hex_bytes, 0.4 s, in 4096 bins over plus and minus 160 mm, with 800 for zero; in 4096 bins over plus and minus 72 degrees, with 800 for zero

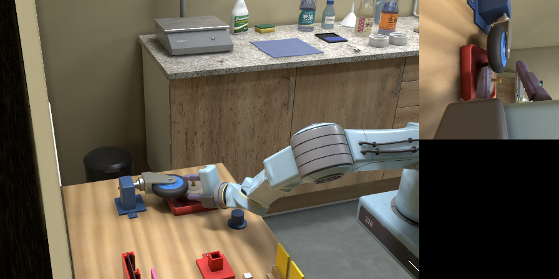R -34 733 1141, -81 31 50, -25 -95 19, 44. Base. Camera 795, 1 45 89, 100 -2 0

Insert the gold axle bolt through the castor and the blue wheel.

78693979192B799B28654800800800
